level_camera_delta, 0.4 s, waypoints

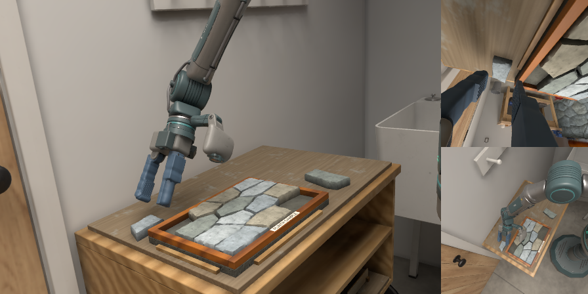R -149 319 775, -29 80 -53, 81 -10 -58, 50. Base. Camera 397, -3 27 96, 100 9 0

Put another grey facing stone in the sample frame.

R483503501499503501500 B500500500
